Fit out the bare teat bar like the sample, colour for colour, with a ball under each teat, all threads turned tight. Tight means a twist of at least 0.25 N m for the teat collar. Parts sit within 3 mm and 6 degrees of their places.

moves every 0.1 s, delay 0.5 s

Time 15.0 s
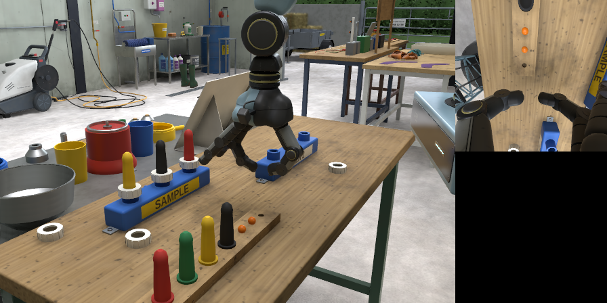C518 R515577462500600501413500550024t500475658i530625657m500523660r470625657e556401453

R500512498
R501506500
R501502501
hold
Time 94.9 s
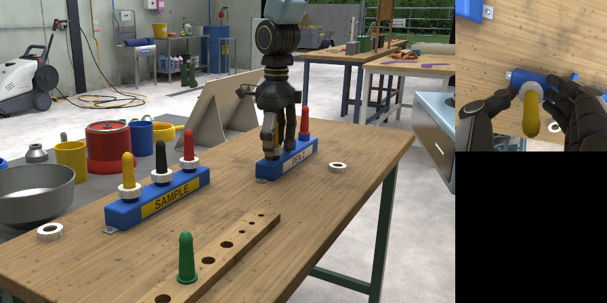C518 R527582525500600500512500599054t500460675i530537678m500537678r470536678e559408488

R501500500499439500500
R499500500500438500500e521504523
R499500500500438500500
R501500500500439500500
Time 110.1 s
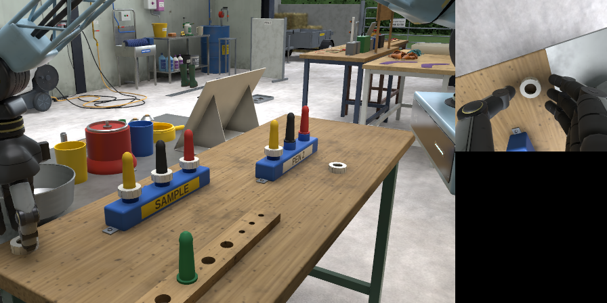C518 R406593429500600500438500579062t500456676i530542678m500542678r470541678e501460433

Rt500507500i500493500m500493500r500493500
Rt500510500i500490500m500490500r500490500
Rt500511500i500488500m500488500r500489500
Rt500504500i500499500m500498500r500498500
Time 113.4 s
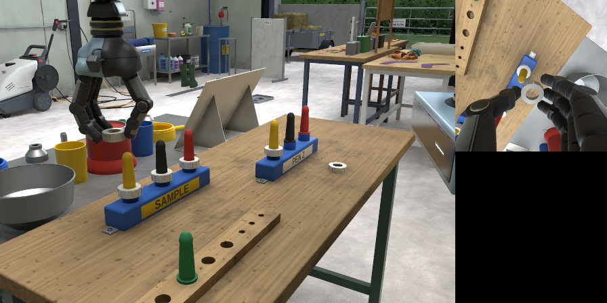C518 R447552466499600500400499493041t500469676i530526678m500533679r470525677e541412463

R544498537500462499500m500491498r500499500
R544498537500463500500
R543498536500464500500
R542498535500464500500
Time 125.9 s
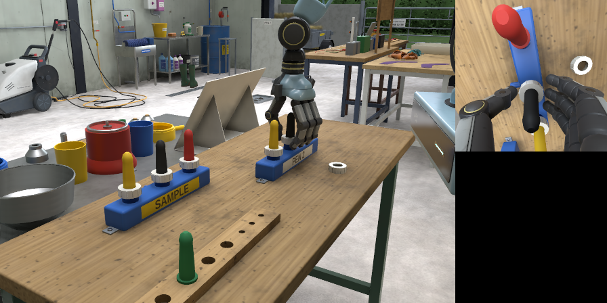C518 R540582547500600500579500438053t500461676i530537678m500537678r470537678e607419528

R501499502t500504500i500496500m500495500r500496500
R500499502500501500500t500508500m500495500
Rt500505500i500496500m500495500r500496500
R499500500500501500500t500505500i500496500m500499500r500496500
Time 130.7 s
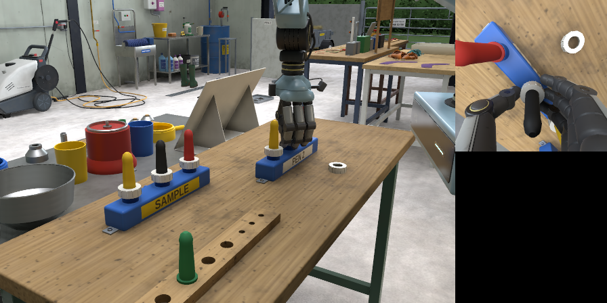C518 R539582547500600501527501404041t500469676i530526677m500533679r470525677e525428471

R501501498500496500500i500501500r500501500
R501501498500491500500t500499500i500502500m500501500r500502500
R501501499500484500500m500502500
R501500500499470500500t500497500i500504500m500504500r500504500
R500500500499458499500t500494500i500508501m500506500r500508501
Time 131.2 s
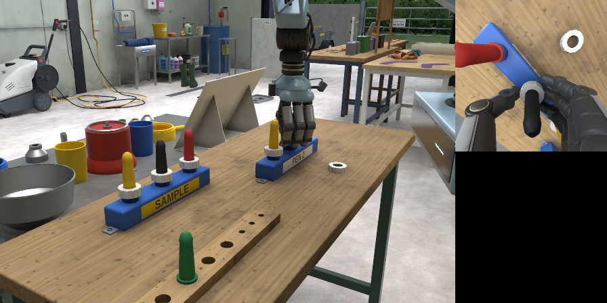C518 R539582547500600500528500404043t500468676i530526677m500534679r470525677e526428471

R500499499500451500500t500493500i500508501m500503500r500508501
R500500500500449500500i500507501m500501500r500507501
R500499500500448500500t500498500m500498500
R500500500499447500500t500500499
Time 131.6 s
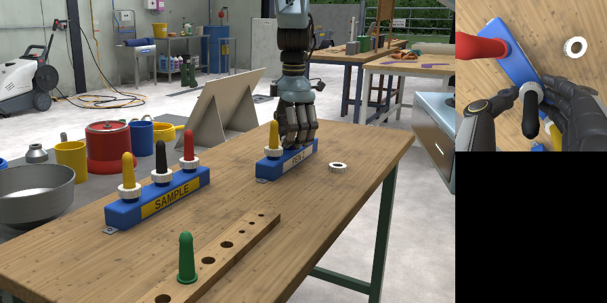C518 R540582547500600500550500413047t500466676i530528677m500536679r470528677e528426473

R500499500499447500500
R500499500500446501500t500501500
R499499500500445501500
R500500500500444500500
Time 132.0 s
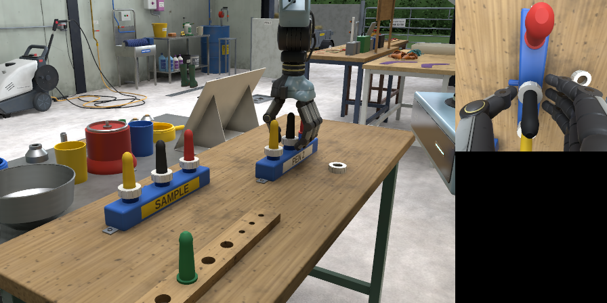C518 R540582547500600500594500467056t500460676i530536678m500539679r470536678e537420479

R500500500499444500500
R500500500499443500500
R501499500500442500500
R500499500500441501500
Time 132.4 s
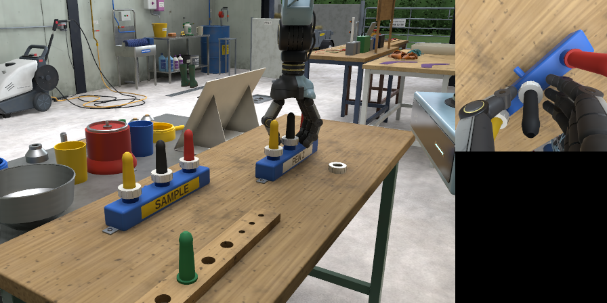C518 R540582547500600500591500542053t500460676i530537678m500537679r470536678e547415486

R500500500499440501500
R500500501499439500500
R500500500500439500500
R500500499500438500500
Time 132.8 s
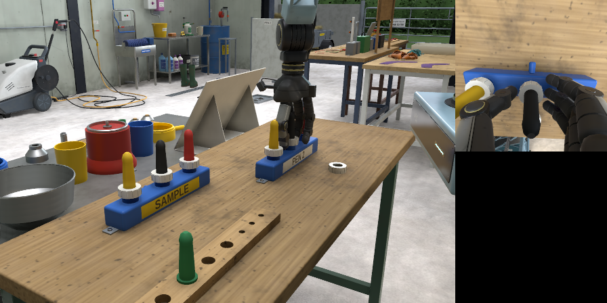C518 R540582547500600500532500595053t500461676i530537678m500537679r470537678e556412493

R500500500500438500500
R500500501499439500500
R500500500499439500500
R501500500499438501500
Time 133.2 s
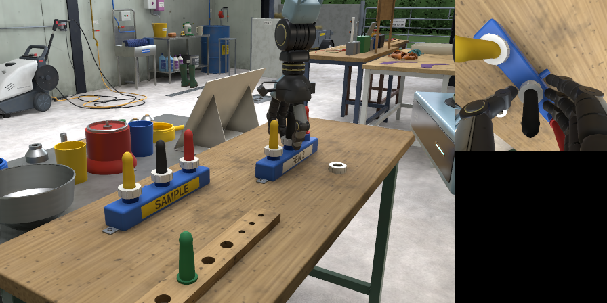C518 R540582547500600500448500586053t500461676i530537678m500537679r470537678e566411500

R500500500500438501500
R500500500500439501500
R500500499500440500500
R500500500500441500500
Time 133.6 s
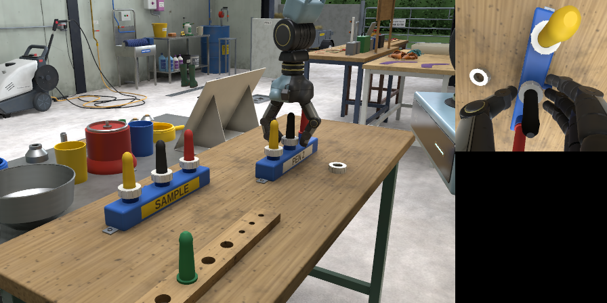C518 R540582547501600500401501515053t500461676i530537678m500537679r470537678e575411507

R500500500500441500500
R500500500500442500500
R500500500500443500500
R500500500500444501500
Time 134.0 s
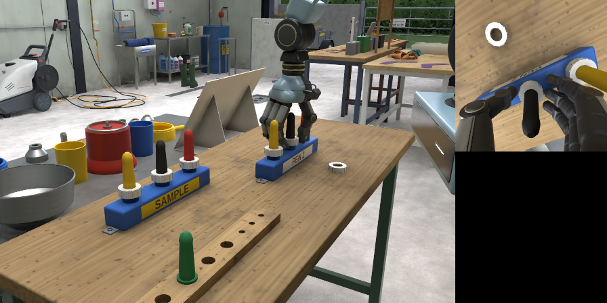C518 R540582547500600500425500433053t500461676i530537678m500537679r470537678e585412514

R500500500500445501500
R500500500500446501500
R500500499500451500500
R500500500500460500500
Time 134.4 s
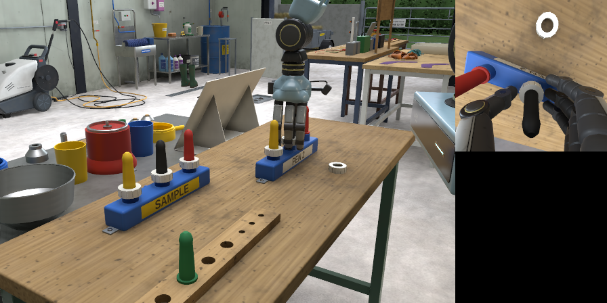C518 R540582547501600500499500400053t500461676i530537678m500537679r470537678e594414520

R500500500500474500500
hold
R500500500500498500500
hold
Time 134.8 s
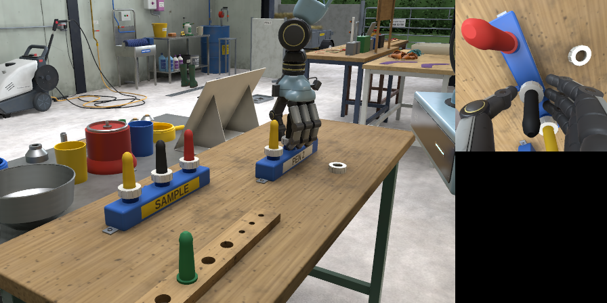C518 R540582547500600500568500427053t500461676i530537678m500537679r470537678e604418527

Rm500499499
Rt500504500i500496500m500495499r500496500
Rt500507500i500493500m500492500r500493500
R500500500500501500500t500510500i500490500m500490500r500490500
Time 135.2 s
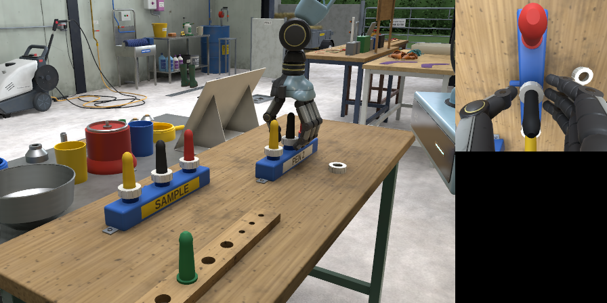C518 R540582547500600500583500444053t500461676i530537678m500537679r470537678e607420529

R499500500t500512500i500489500m500501500r500489500
R498500501500501500500t500502500i500501500m500499500r500501500
R499500501500501500500t500507497i500500499m500493498r500500499
R500500500500506500500t500512495i500497498m500487497r500497498
R500500500500514500500t500518493i500492497m500484496r500492497
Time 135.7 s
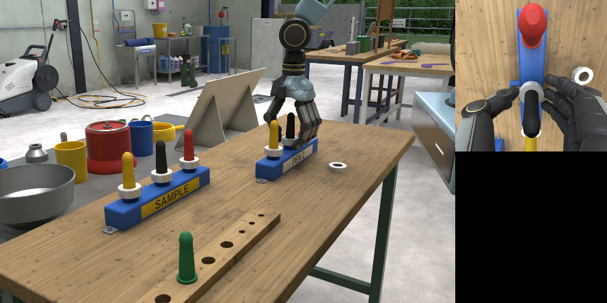C518 R540582547500600500583500444043t500466676i530531678m500532678r470531678e607420529

R500500501500528500500t500517494
R501500501500542500500t500518494i500494499m500483496r500495499
R501500500500551500500t500517495m500482496r500497500
R502500500500554500500m500481496
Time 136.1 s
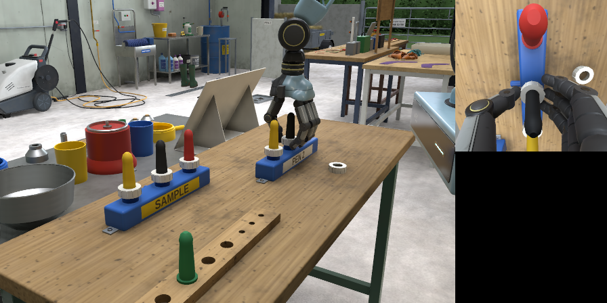C518 R540582548500600500581500441041t500469675i530527677m500534678r470527677e606420529

R502500500500555500500r500498500
R502500499500557500500t500517495i500499500m500480496
R502500499501558499500
R501500498501558499500i500499500m500478495r500498500
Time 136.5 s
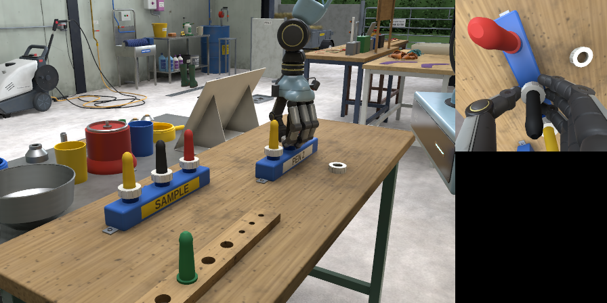C518 R540583548500600500540500408040t500471675i530519675m500534678r470520675e600417525

R501500498500558499500
R501500498500558500500
R501500498500558500500
R500500498500558499500t500518494i500499500m500477494r500498499
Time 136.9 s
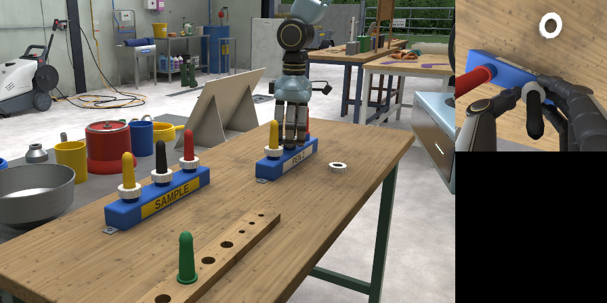C518 R541583548500600500462500408040t500472675i530518675m500535679r470519675e591413518

R500500498500558499500
R499500499500558499500
R499500499500558499500
R499500499500558499500
